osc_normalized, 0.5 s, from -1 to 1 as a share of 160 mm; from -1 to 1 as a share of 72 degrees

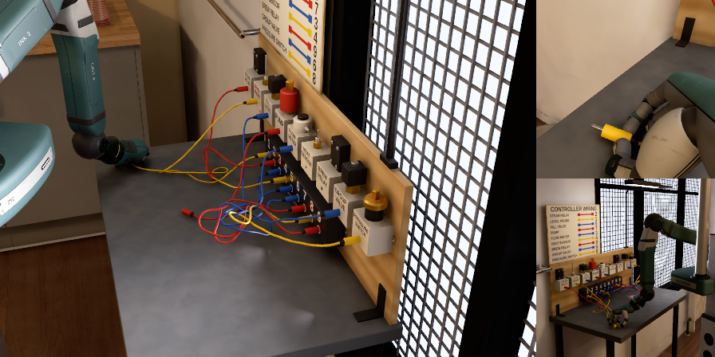R 155 513 -1, -35 51 -79, 79 61 3, 0, tips 18 37 105, 18 58 107, 7 45 63. Base. Camera 722 -908 808, -12 86 -50, 99 14 0

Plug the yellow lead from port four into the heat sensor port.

[-0.028, -0.032, 0.119, 0.000, 0.001, 0.008, 1.00, 0.000, 0.000, 0.000, 0.000, 0.000, 0.000, 0.000, 0.000, 0.000, 0.000, 0.000, 0.000]
